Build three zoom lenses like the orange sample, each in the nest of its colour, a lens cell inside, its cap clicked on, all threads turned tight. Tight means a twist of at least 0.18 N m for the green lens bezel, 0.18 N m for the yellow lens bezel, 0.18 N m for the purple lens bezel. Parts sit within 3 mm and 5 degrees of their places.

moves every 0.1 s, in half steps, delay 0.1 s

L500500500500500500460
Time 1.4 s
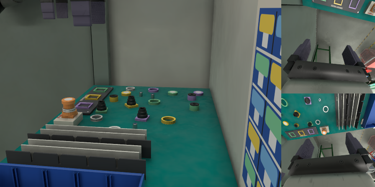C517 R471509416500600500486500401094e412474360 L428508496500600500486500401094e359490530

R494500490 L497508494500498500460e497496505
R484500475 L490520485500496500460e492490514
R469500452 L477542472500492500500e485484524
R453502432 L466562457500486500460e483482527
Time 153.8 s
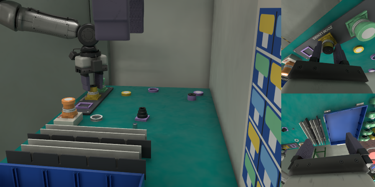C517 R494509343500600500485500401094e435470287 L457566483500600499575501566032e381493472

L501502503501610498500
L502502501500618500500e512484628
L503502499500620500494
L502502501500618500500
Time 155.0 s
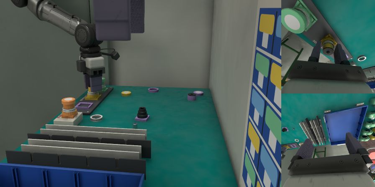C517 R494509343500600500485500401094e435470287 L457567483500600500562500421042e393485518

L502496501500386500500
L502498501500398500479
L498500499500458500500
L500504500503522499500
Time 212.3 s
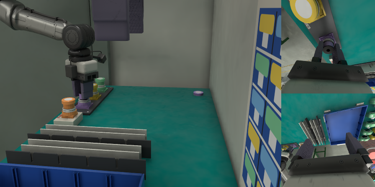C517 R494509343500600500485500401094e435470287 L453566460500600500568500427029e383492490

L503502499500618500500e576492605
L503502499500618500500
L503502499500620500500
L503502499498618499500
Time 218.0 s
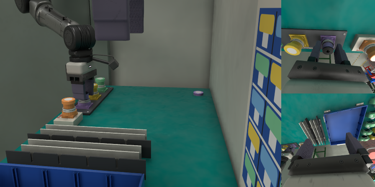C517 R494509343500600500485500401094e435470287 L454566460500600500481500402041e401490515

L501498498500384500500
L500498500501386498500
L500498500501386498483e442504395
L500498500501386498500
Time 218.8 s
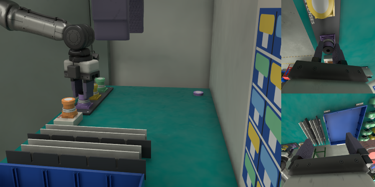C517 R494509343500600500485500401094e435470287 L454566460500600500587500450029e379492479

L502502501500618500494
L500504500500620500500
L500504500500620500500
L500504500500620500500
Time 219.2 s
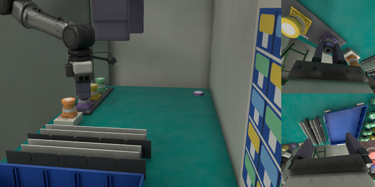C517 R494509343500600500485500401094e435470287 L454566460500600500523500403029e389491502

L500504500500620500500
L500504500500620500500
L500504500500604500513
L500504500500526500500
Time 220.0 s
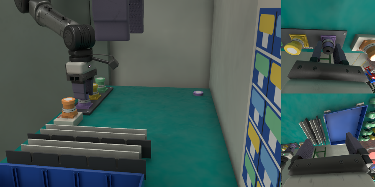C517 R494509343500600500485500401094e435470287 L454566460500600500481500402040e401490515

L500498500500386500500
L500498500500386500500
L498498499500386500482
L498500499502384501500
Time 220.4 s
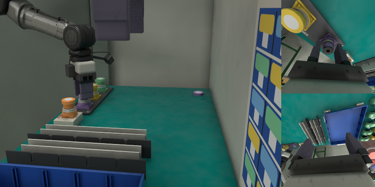C517 R494509343500600500485500401094e435470287 L454566460500600499560500420042e387492497

L500500500502392501500e463500390
L501500498501432498500
L502500501501474498500
hold
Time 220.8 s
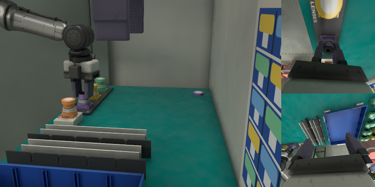C517 R494509343500600500485500401094e435470287 L454566460500600500595500468029e379492477

L502500501500502500494
hold
hold
hold
L502500501501546498500
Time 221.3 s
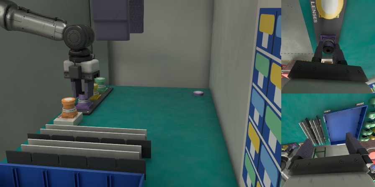C517 R494509343500600500485500401094e435470287 L454566460500600499595500469029e379492476

L502502501501592498500
L501502503500614500500
L502502501500616500500e557498616
L501502498500616500500
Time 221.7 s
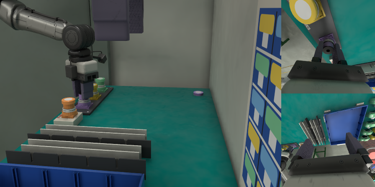C517 R494509343500600500485500401094e435470287 L454566460500600500567500426029e383492491

L500502500500616500500
L501502498500616500500
L501502498500616500500
L500502500500616500500
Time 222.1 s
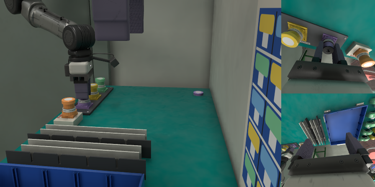C517 R494509343500600500485500401094e435470287 L454566460500600500501500400029e397490511

L502502501499602502513
L502502501499524502500
L501502498500440500500
L499502497501394498500
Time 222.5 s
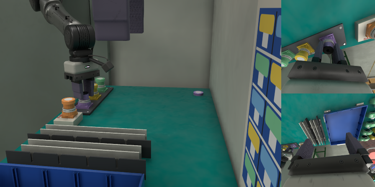C517 R494509343500600500485500401094e435470287 L454566460499600500437500422029e409488521

L498502499500384500500
L500500500500382500500
L500498500500384500500e430508414
L500498500500386500500
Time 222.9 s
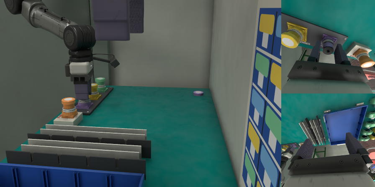C517 R494509343500600500485500401094e435470287 L454566460500600500512500401042e393491507

L500498500501386498482
L498500499503386499500
L499500497502400501500e465500398
L501500498500478500500
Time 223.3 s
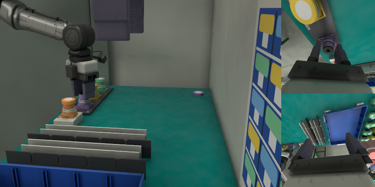C517 R494509343500600500485500401094e435470287 L454566460500600500582500442042e381492485

L504500502501562498500
L502502505501608498500
L503502504500616500500
L504502502500618500494
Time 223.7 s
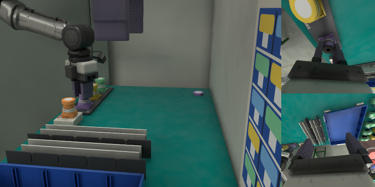C517 R494509343500600500485500401094e435470287 L453566460500600500568500427029e383492491

L504502502500618500500e577492603
L504502500500618500500
L504502500500618500500
L503504499498620499500
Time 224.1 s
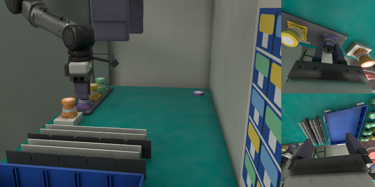C517 R494509343500600500485500401094e435470287 L453566460499600500492500400029e398490512

L503504499498604499513
L503504499500526500500
L504502497501442498500
L504502497501396498500
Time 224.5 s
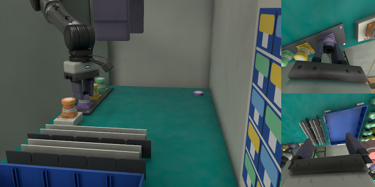C517 R494509343500600500485500401094e435470287 L454566460499600500438499421029e410488521

L501502498500384500500
L499500502500384500500
L497498501500386500500
L500498500501386498500
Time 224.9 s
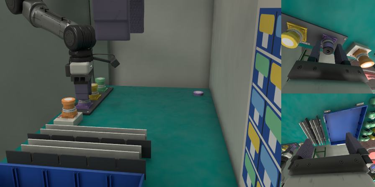C517 R494509343500600500485500401094e435470287 L454566460500600500512500401042e394491507

L500498500501384498482e440504394
L498500499500386500500
L500500500500400500500
L499502497502478501500
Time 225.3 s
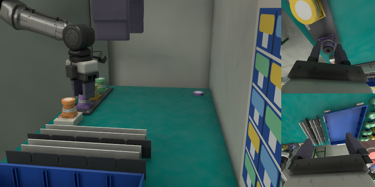C517 R494509343500600500485500401094e435470287 L454566460500600499582500442041e381492486

L501502498503562499500e524502567
L502502501500608500500
L502502501500618500500
L502502501500620500495
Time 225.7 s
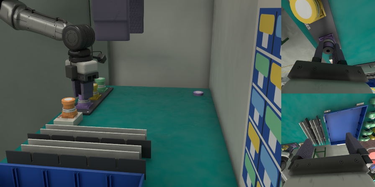C517 R494509343500600500485500401094e435470287 L454566460500600500568500427028e384492492

L502502501500618500500
L502502501500620500500
L500502500500618500500
L500502500498620499500
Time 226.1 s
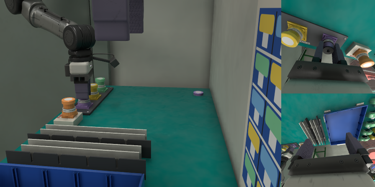C517 R494509343500600500485500401094e435470287 L454566460500600500492500400028e398490511

L500502500498604499514
L500502500500526500500
L500502500500442500500
L501502498500394500500
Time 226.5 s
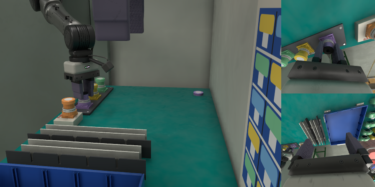C517 R494509343500600500485500401094e435470287 L454566460500600500438500422028e409488521

L500502500501384498500
L500500500501384498500e425510427
L497498501500386500500
L500498500500386500500
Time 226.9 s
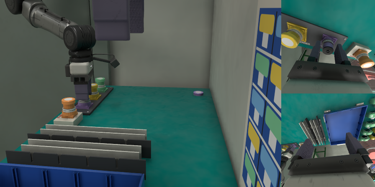C517 R494509343500600500485500401094e435470287 L454566460500600500512500401042e394491508

L500498500500386500482
L498500499500386500500
L500500500503392499500
L498500499503430499500
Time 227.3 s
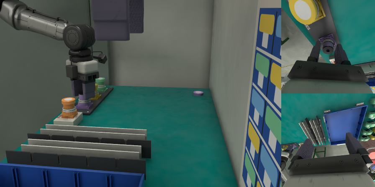C517 R494509343500600500485500401094e435470287 L454566460500600499581500442042e382492486

hold
hold
hold
L502500501500500500494
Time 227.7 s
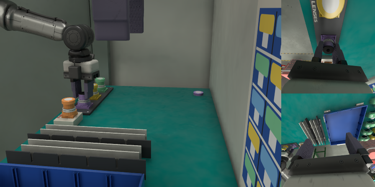C517 R494509343500600500485500401094e435470287 L453566460500600500595500470029e379492476

hold
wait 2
L502500501500546500500e515502558
L502502501500594500500
L503502504500616500500
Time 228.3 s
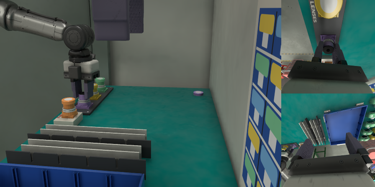C517 R494509343500600500485500401094e435470287 L454566460500600500595500468029e380492480

L502502501500616500500
L502502501500616500500
L502502501500616500500e574490600
L503502499498616499500
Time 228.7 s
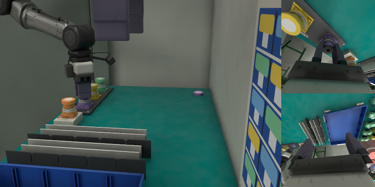C517 R494509343500600500485500401094e435470287 L454566460500600500532500405029e390491503

L503502499500616500500
L503502499500616500500
L503504499500602500513
L503504499498524499500
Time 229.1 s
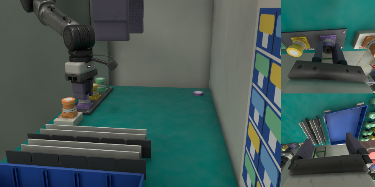C517 R494509343500600500485500401094e435470287 L454566460500600500451500413029e407489519

L501502498500440500500
L501502498500394500500
L499500497500384500500
L500500500500384500500
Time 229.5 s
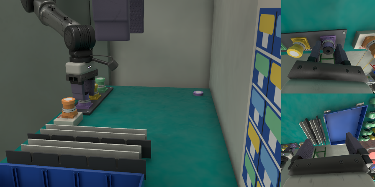C517 R494509343500600500485500401094e435470287 L454567460500600500470500405042e403489516

L498498499500384500500
L498498499501386498500
L498498499503386499482e439506396
L500500500502386501500
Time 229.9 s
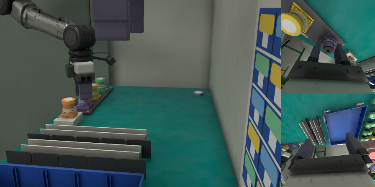C517 R494509343500600500485500401094e435470287 L454566460500600499551500414042e387492498

L503500499500400500500
L501500498500478500500
L501502498501562498500e524500567
L502500505501608498500
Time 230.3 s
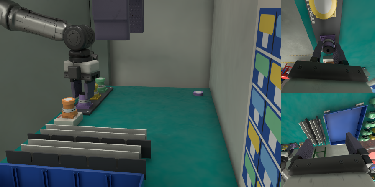C517 R494509343500600500485500401094e435470287 L453566459499600499590500456029e380492481

L503502504501618498500
L504502502500620500494
L504502502500618500500
L504502500500618500500
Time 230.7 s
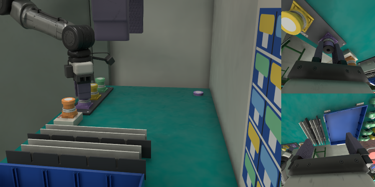C517 R494509343500600500485500401094e435470287 L453566460500600500532500405028e390491503

L503502499500618500500
L503502499500618500500
L503504499498604499513
L503504499498526499500
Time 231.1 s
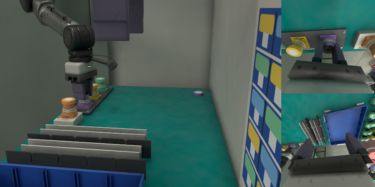C517 R494509343500600500485500401094e435470287 L453566460500600500452500412028e406489519

L503502499500442500500
L497502496500396500500
L498498499500386500483e427512437
L499498502500386500500
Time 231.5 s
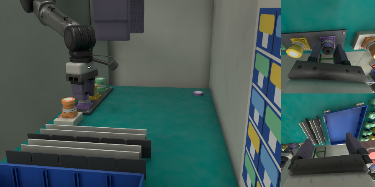C517 R494509343500600500485500401094e435470287 L454567460500600500461500408041e402490516

L502498501500398500479
L498500499502458501500
L500502500503524499500
L504502505501560498500
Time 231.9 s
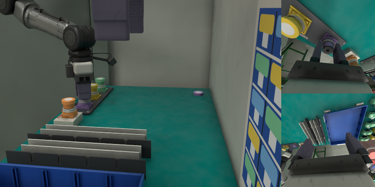C517 R494509343500600500485500401094e435470287 L453566460499600499533500406030e391491503

L504502502501562498500
L504502502501540498500
L504502502501518498500
L504502502500506500490
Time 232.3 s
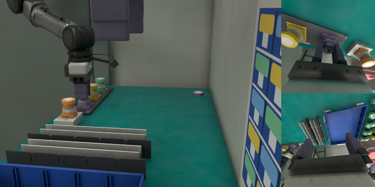C517 R494509343500600500485500401094e435470287 L453566460500600500499500400028e397490511

hold
hold
L504502500501504498500
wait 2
L504502500501546498500
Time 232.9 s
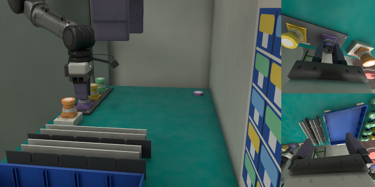C517 R494509343500600500485500401094e435470287 L453566460499600500497500400028e397490511

L504502500501590498500
L504502500500612500500
L504502500500608500500
L503502499500572500500
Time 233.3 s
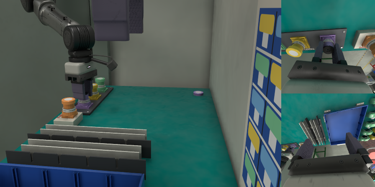C517 R494509343500600500485500401094e435470287 L453566460500600500452500412029e407489519

hold
L498502504500508500500
hold
hold
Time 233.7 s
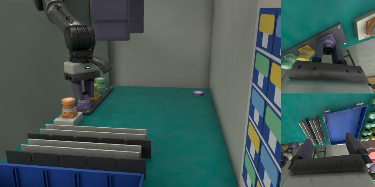C517 R494509343500600500485500401094e435470287 L454567460500600500427500431028e413487523

L499502502500502500512
hold
hold
hold
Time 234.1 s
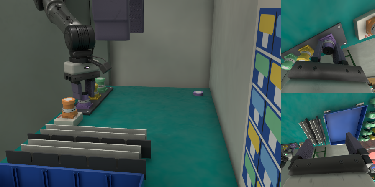C517 R494509343500600500485500401094e435470287 L454567460500600500427500432037e413487523

hold
hold
Le491504495
Le467508481
Le448510466
